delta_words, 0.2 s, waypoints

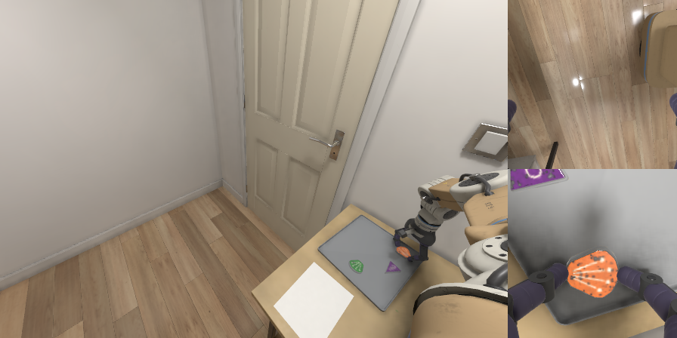R 557 657 406, 0 100 0, -18 0 98, 41, tips 0 -29 146, 0 29 146. L -593 337 -292, 0 100 0, 87 0 50, 126, tips 0 75 146, 0 -74 147. Base. Head -30 35. Camera 677, 0 58 82, 100 0 0

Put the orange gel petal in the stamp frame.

R left 1 up 14 ccw 1 close 15t500509498i500487497 L near 1 tipaway 0 B500500500
